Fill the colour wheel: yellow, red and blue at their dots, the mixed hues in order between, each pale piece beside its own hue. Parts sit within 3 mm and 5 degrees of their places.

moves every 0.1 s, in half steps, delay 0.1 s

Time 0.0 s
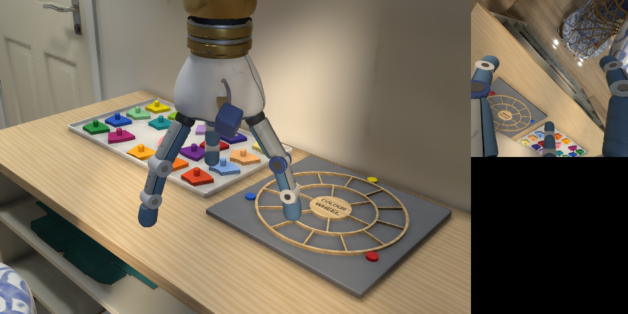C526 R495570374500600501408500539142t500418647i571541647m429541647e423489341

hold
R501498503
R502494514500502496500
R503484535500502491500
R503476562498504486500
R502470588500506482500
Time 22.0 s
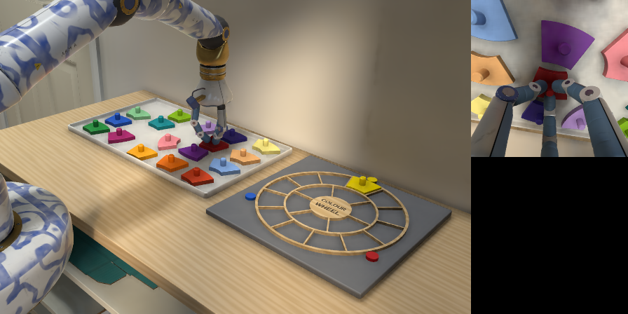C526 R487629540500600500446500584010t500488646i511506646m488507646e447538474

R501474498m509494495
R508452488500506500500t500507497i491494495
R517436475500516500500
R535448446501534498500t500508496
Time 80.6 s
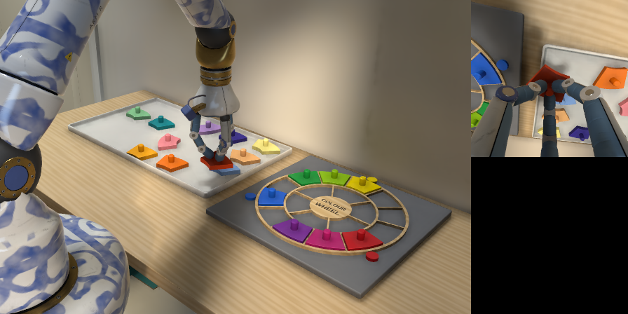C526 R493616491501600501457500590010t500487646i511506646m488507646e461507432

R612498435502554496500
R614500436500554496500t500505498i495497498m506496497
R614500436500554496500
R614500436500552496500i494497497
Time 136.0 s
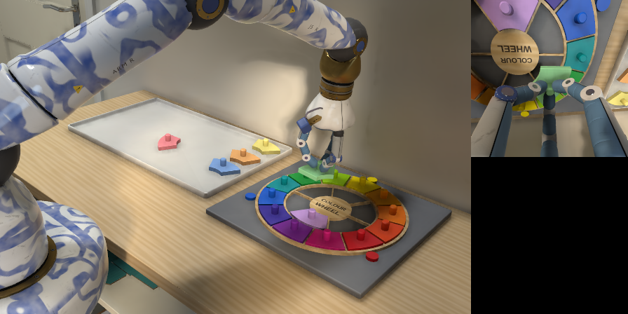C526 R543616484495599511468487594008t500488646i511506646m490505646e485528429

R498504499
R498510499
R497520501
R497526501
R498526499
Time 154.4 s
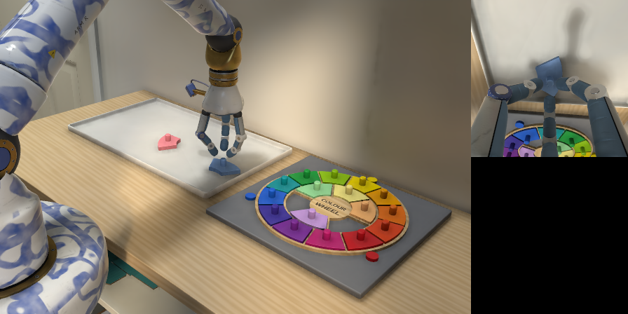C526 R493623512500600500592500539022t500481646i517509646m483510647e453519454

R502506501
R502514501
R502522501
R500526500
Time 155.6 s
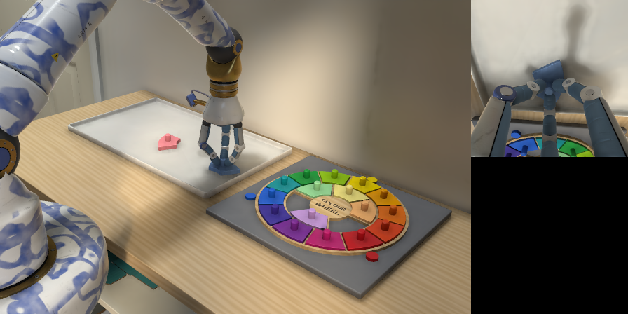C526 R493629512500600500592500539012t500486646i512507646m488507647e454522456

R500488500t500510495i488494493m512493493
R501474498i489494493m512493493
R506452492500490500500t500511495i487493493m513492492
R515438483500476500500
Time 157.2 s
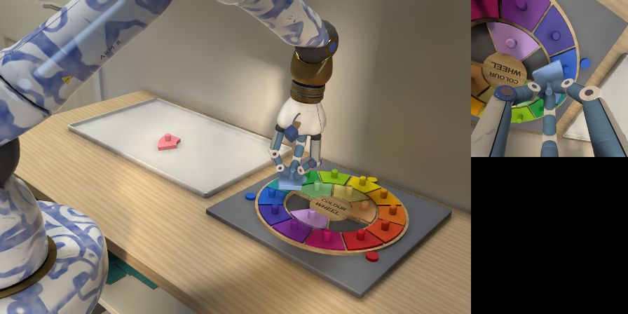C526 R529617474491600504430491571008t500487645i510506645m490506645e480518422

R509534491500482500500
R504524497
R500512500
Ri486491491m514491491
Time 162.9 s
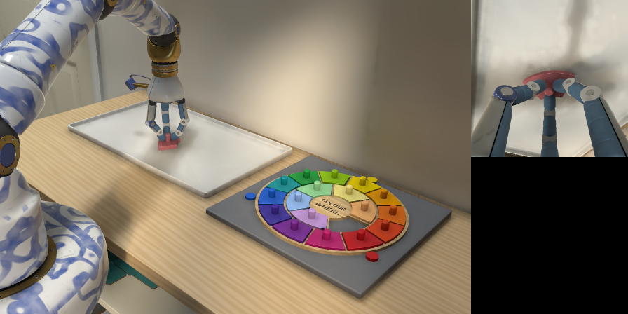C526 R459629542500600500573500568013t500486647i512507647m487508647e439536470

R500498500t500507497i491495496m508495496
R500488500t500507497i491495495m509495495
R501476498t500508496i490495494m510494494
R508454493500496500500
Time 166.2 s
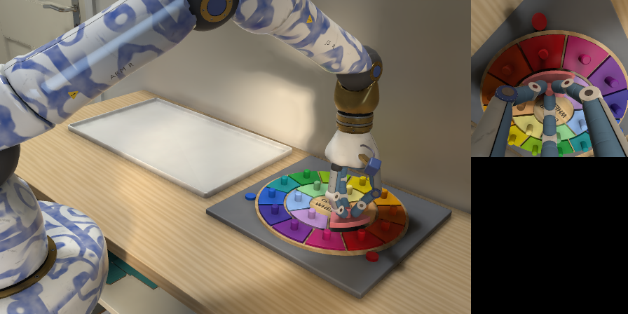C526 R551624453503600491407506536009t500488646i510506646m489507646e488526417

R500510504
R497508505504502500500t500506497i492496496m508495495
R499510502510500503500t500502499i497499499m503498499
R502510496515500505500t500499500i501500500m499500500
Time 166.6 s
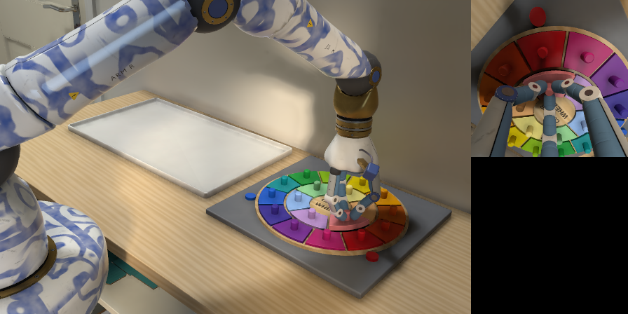C526 R551626454503600494407505538009t500488646i510506646m489507646e489526417

R503506495513500504500t500499500i501501500m499501500
R499504497t500498500i502501500m499501500
Rt500498500m498501500
Rt500497500i502501500m497501500
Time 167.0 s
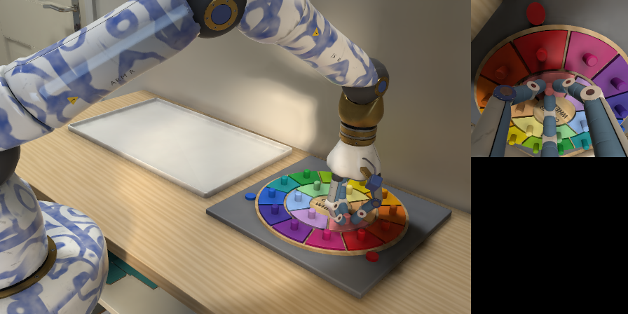C526 R551627454501600501407500538013t500485646i512507646m487508646e490527412

Ri503502500m498501500
Rt500498500m498501500
R500498500t500497500i503502500m498501500
R500494500t500496500i504503500m496502500
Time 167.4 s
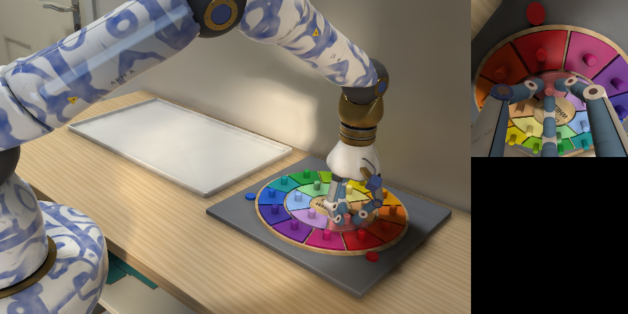C526 R551627453501600501407500538019t500482646i515509646m485509646e490527412

R500484500t500496500
R498462499
R490438497502502501500t500497500i503501500m497502500
R470416492502506501500t500492500i507504500m493504500
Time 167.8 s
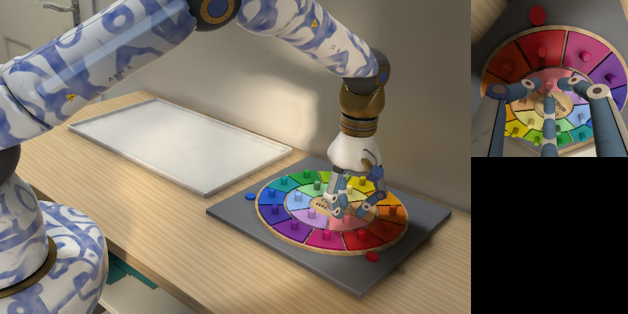C526 R551621453501600501407500538027t500478646i518511646m481511646e489525412

R446406487500510500500t500492500i508504500m493504500
R417416484497516501500
R394434479499520502500
R385460475499520502500
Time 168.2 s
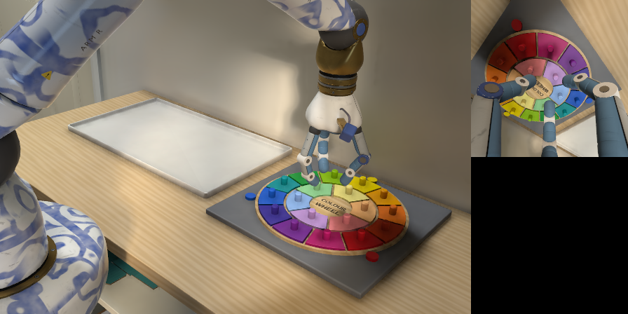C526 R537603451502600501411501546043t500470646i526515646m474515646e477509408

R382480473498520504500
R379494474498522504500
R383498476498522504500
R397500478498518504500
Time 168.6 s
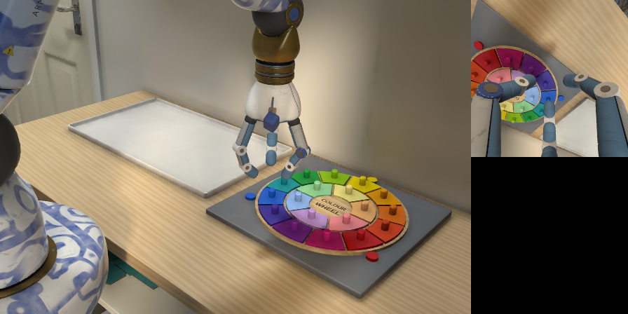C526 R511599445501600501420501560045t500470646i527515646m474515646e457495404

R418500482499514502500
R445500489499510502500
R471500495
hold
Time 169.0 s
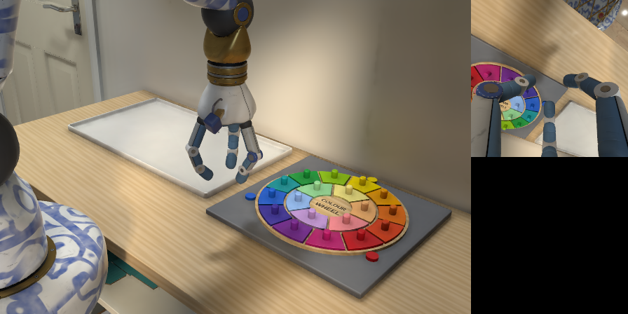C526 R496599442501600500426501567045t500470646i527515646m474515646e442489402

hold
hold
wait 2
R500500500500502500500
hold
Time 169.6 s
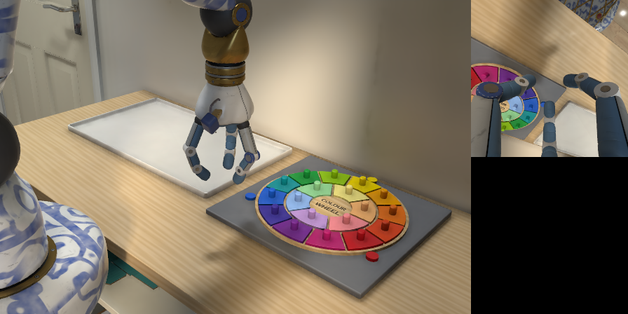C526 R496599442500600500426500567045t500470646i527515646m474515646e442489402

hold
hold
hold
hold
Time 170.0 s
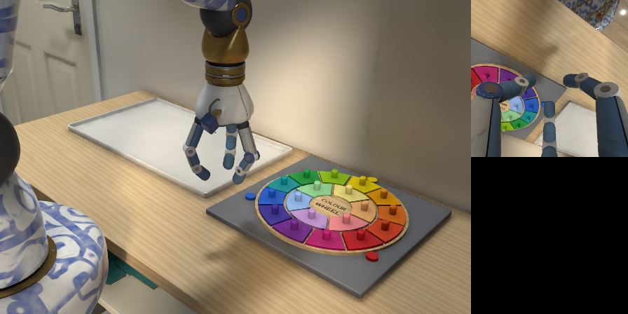C526 R496599442500600500426500567045t500470646i527515646m474515646e442489402

hold
hold
hold
hold
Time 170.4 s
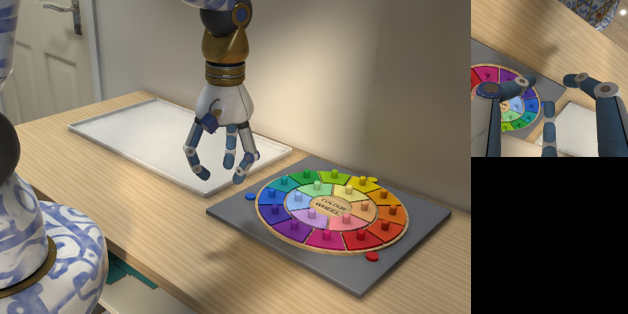C526 R496599442500600500426500567045t500470646i527515646m474515646e442489402

done
